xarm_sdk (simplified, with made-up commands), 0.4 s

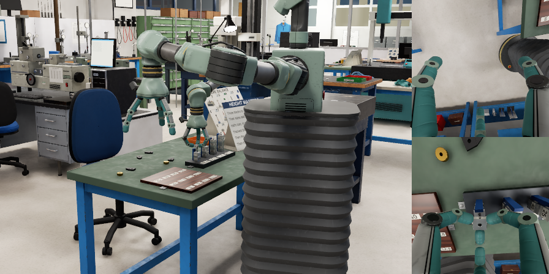R 467 -292 74, -1 0 -100, -81 -58 1, 26, tips 0 -22 132, 18 10 132, -18 9 133. L 424 419 304, 0 0 -100, 0 -100 0, 142, tips 0 82 147, 71 -41 147, -71 -41 147. Base. Camera -39 1744 582, 22 -95 -22, -97 -22 1
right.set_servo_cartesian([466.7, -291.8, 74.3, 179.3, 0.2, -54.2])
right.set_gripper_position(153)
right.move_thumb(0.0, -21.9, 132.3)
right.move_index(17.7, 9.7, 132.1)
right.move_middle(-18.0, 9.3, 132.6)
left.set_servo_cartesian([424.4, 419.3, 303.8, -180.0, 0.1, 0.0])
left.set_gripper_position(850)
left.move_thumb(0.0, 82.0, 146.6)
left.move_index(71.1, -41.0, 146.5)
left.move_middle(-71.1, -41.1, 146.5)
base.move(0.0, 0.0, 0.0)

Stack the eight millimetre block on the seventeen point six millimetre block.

right.set_servo_cartesian([466.8, -291.7, 66.6, 179.4, 0.2, -54.5])
right.set_gripper_position(62)
right.move_thumb(0.0, -19.4, 131.4)
right.move_index(15.6, 7.1, 130.5)
right.move_middle(-16.5, 8.0, 131.8)
left.set_servo_cartesian([424.2, 419.2, 303.9, -180.0, 0.1, 0.0])
base.move(-0.2, -0.1, 0.0)
